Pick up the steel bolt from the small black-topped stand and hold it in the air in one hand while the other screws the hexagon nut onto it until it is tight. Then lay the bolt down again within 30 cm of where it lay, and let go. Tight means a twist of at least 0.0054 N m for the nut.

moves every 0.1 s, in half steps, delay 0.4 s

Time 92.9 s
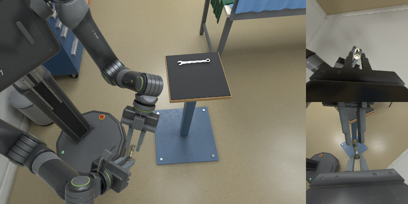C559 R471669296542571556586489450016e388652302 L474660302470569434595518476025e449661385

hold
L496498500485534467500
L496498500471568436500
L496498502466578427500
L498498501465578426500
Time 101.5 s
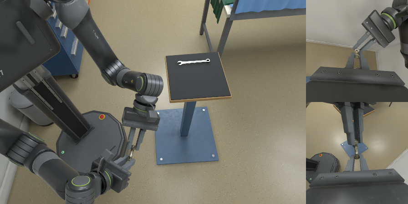C559 R471669296542572556586489450016e388652302 L474660302470569434405470511016e449661386

L498500501465578426500
L496498502467578425500
L496498500467578425500
L497498499465580426500
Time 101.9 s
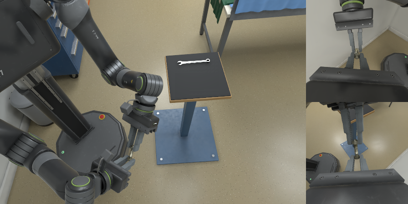C559 R471669296542571556586489449016e388652302 L474660302470569434430531564016e449661386

L497500499468574431510
L498500501482544457509
L498498501494514485500
hold
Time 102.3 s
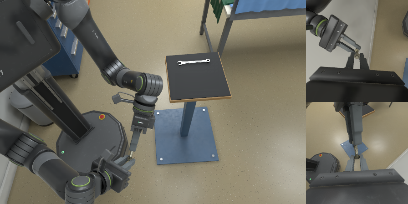C559 R471669296542571556586489450016e388652302 L474660302470569434504570571016e449661386

L497498499500500500500
hold
hold
hold
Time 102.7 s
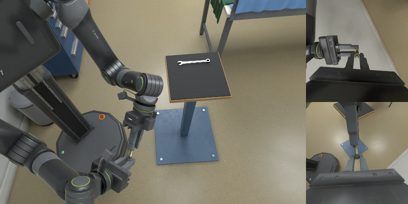C559 R471669296542571556586489450016e388652302 L474660302470569434551570551023e449661386

L496498502515466533500
L496498502529434564500
L498500501534422573500
L498500501535422574500
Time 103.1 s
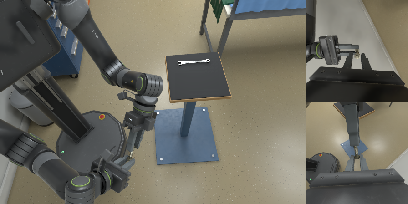C559 R471669296542571556586489450016e388652302 L474660302470569434551570551025e449660385

L496498502535422574500
L498498501535422574500
L498498501535422574500
L498498501534422573500
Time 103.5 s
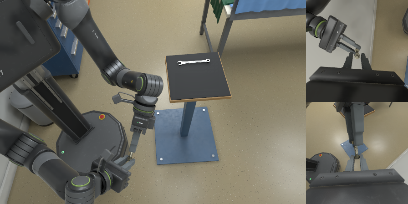C559 R471669296542571556586489450016e388652302 L474660302470569434487565575025e449661385

L497498499534420573500
L496498500535420574500
L496498502535422574500
L498498501535422574500
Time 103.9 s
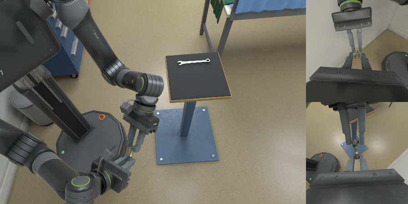C559 R471669296542571556586489450016e388652302 L474660302469569435420518557025e450660385

L498498501534422573500
L498498501534422573500
L496500502535422574500
L498500501535422574500
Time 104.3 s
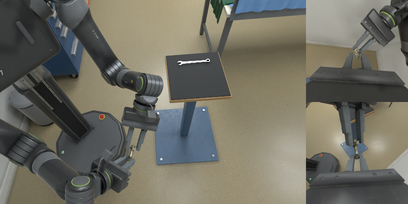C559 R471669296542571556586489450016e388652302 L474660302470569435409458498025e449661385

L498498501535420574500
L497498499535420574500
L496498500535422574500
L496498502535422574500
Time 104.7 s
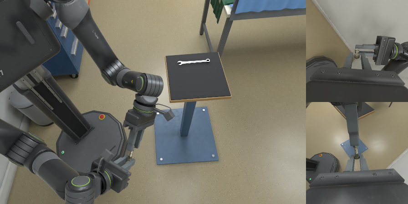C559 R471669296542571556586489450016e388652302 L474660302470569434463428441025e449661385

L498498501535422574500
L498498501534422573500
L498498501534422573500
L496498502532428569475
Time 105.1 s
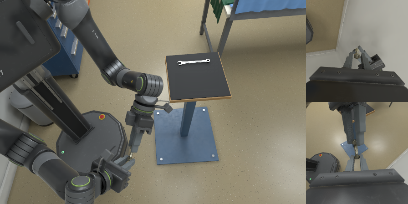C559 R471669296542571556586489450016e388652302 L474660302470569434545449426025e449661385

L498498501521456543500
hold
L497500499501498502500
hold
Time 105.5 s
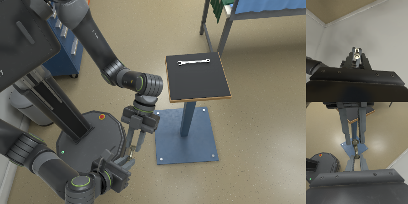C559 R471669296542571556586489450016e388652302 L474660302470569434593506464025e449661386

hold
hold
hold
L498498501485534467500
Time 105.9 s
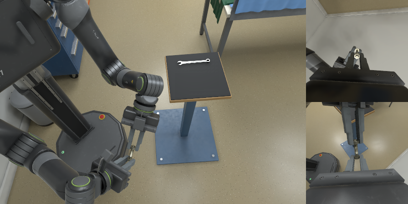C559 R471669296542572556586489450016e388652302 L474660302470569435595520477016e450660385

L498498501471568436500
L497498499465576426500
L496500500465576426500
L496500500465578426500
L497498499465580426500
L498498501465578426500
